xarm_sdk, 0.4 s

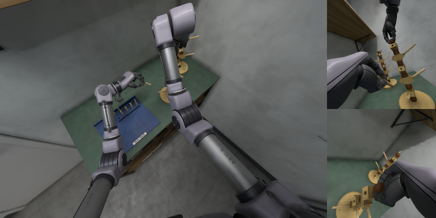R 699 -172 377, 2 0 -100, 95 -32 2, 24, tips 17 26 124, 22 65 125, 5 65 124, -12 43 56, -28 41 50. L 671 18 239, 20 -71 -68, -56 49 -67, 0, tips 15 -38 123, 21 -48 124, 5 -56 125, -12 -42 56, -28 -40 52. Base. Camera 222 -13 753, 43 -9 -90, -21 -98 0
right.set_servo_cartesian([699.0, -172.3, 377.2, 179.1, -0.1, 71.3])
right.set_gripper_position(216)
right.move_thumb(16.7, 25.5, 123.9)
right.move_index(22.1, 65.3, 125.3)
right.move_middle(5.0, 64.6, 124.5)
right.move_ring(-11.7, 42.6, 56.1)
right.move_little(-27.8, 40.6, 50.3)
left.set_servo_cartesian([670.9, 18.5, 239.2, -135.5, -17.3, -147.5])
left.set_gripper_position(0)
left.move_thumb(15.1, -38.5, 123.3)
left.move_index(20.5, -48.2, 124.1)
left.move_middle(5.0, -55.5, 125.0)
left.move_ring(-11.7, -41.8, 55.9)
left.move_little(-27.6, -39.6, 51.6)
base.move(0.0, 0.0, 0.0)

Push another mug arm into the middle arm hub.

right.set_servo_cartesian([696.5, -171.6, 367.3, 179.9, 0.1, 71.4])
right.set_gripper_position(87)
right.move_thumb(19.0, 55.6, 112.9)
right.move_index(21.1, 47.9, 119.7)
right.move_middle(5.0, 51.6, 119.5)
right.move_ring(-11.6, 42.7, 56.0)
right.move_little(-27.6, 40.6, 50.3)
left.set_servo_cartesian([669.6, -48.4, 255.5, -122.8, -19.1, -157.5])
left.move_thumb(17.2, -52.7, 117.9)
left.move_index(19.5, -42.3, 121.4)
left.move_middle(5.0, -46.1, 120.2)
left.move_ring(-11.5, -41.5, 56.6)
left.move_little(-27.3, -39.3, 52.3)
base.move(0.1, 0.0, 0.0)
